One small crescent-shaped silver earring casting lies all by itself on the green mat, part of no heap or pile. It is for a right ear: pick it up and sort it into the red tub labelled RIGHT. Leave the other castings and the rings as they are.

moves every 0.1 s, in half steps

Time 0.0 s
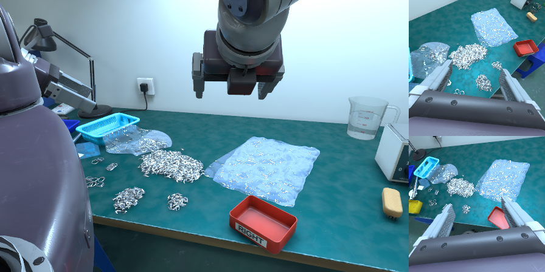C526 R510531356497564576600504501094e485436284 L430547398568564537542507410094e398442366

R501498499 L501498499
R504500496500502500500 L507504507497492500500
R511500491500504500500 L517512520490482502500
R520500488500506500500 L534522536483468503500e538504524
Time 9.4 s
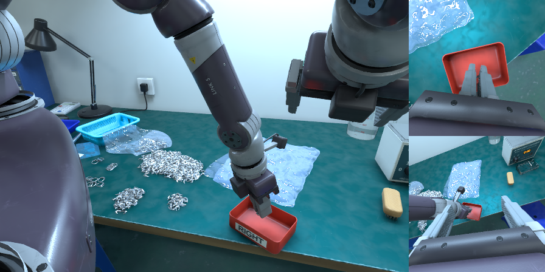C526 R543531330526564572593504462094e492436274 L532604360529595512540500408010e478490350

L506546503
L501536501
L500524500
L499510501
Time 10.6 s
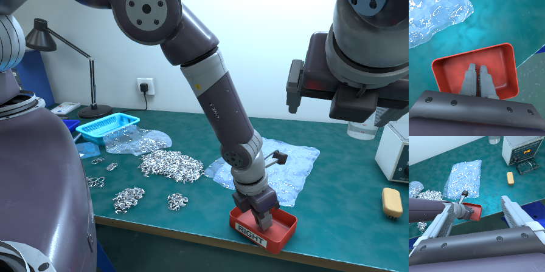C526 R543531330526564572593504462094e492436274 L533612361529595512540500408010e480499351

hold
hold
L497494500
L497476500
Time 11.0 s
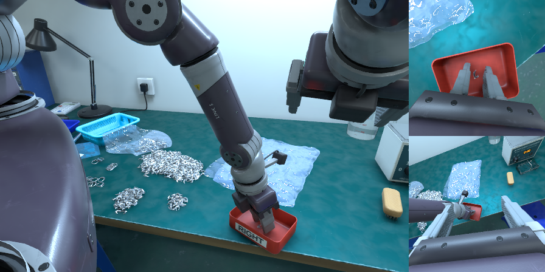C526 R543531330526564572593504462094e492436274 L533612361529595512540500408028e480498351

L496456499
L493432496
L486414494501500501532
L480404492
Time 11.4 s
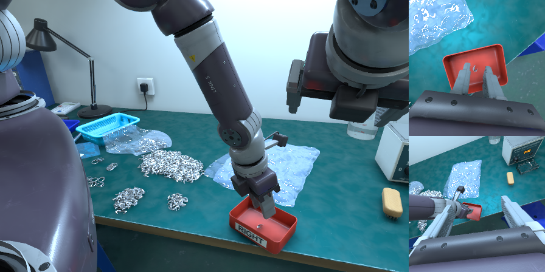C526 R543531330526564572593504463094e492436274 L531599360529595513540500408030e477485350

L476406490
L476424490
L480444492
L487470496499500501500
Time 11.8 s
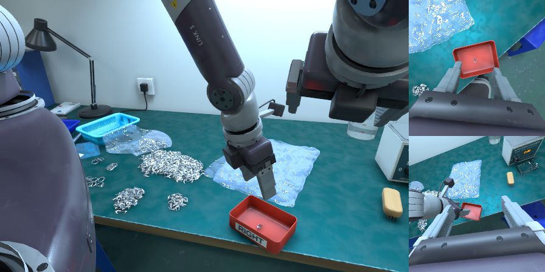C526 R543531330526564572593504463094e492436274 L527582358529595513540500408060e471470348

hold
hold
hold
hold
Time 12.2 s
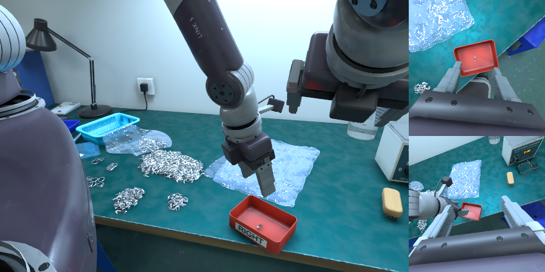C526 R543531330526564572593504462094e492436274 L527581358529595513540500408060e471469349

hold
hold
hold
hold
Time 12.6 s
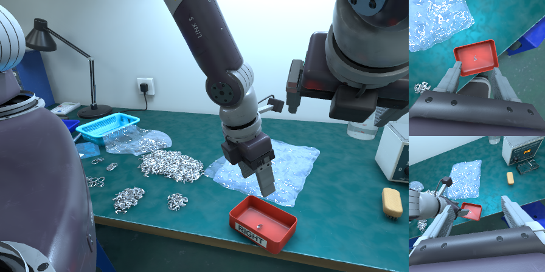C526 R543531330526564572593504462094e492436274 L527581358529595513540500408060e471469349

hold
hold
hold
hold
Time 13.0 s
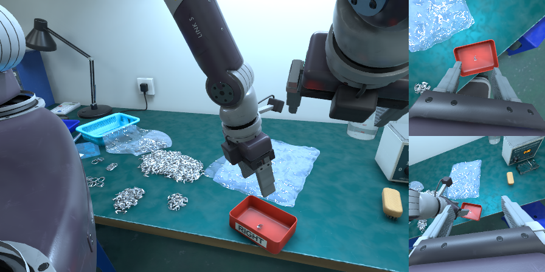C526 R543531330526564572593504462094e492436274 L527581358529595512540500408060e471469349

done
